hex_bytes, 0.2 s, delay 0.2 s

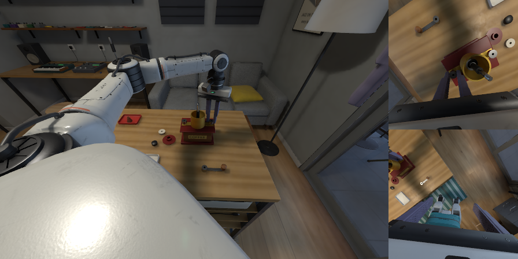R 247 71 92, 0 100 0, 68 0 -73, 128. L 83 383 499, 0 100 0, -93 0 38, 22. Base. Head 47 42. Camera 506, 0 67 74, 100 0 0

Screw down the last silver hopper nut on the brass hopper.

8008008008008008000008047FC80080080185CB58800800800800800
